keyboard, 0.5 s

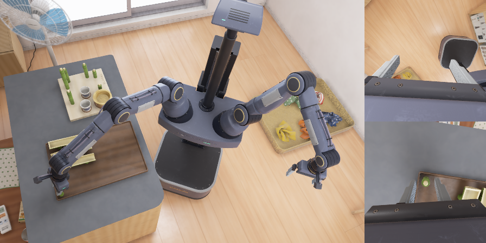R -412 1409 423, -25 95 -17, -58 0 81, 40. L 688 1235 460, 0 100 0, -96 0 28, 110. Camera 1509, 10 86 50, 99 -12 0

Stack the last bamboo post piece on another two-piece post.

R> f18 s1
